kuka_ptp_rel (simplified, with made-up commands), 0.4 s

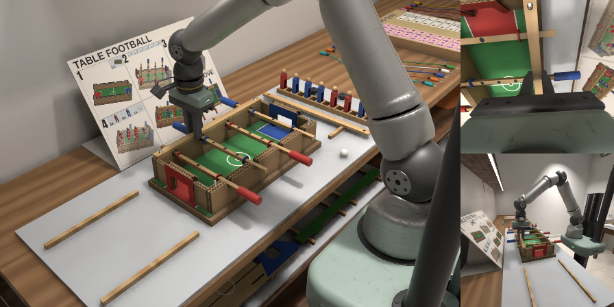R joints 6 30 16 98 -10 53 105, 563 55 102, 0 0 -100, 100 -2 0, 17. Torso joints 430. Base. Camera -188 711 715, 57 -59 -57, -74 -67 -4

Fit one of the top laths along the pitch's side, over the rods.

PTP_REL {A1 0.03, A2 -0.05, A3 0.00, A4 0.07, A5 0.02, A6 -0.09, A7 -0.01}
GRIP(27.9)
